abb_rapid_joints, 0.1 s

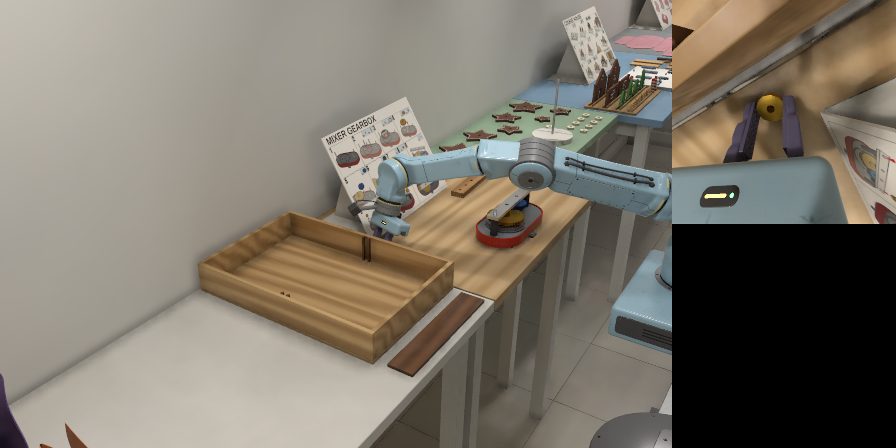R joints -30 70 -26 41 26 75 90, 739 331 868, 11 35 -93, 96 -29 0, 28. Torso joints 488. Base. Camera -121 1568 1702, 56 -70 -46, -79 -61 -4
MoveAbsJ [-29.8,69.7,-26.1,41.2,25.5,75.0,90.1], vmax, fine, tool0;
g_MoveTo 27.5;
Set_torso [488.2];
Set_base [0.0,0.0,0.0];

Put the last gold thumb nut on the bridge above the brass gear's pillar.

MoveAbsJ [-29.7,68.9,-26.0,41.0,24.7,76.4,89.1], vmax, fine, tool0;
g_MoveTo 17.4;
Set_base [0.0,0.2,0.0];
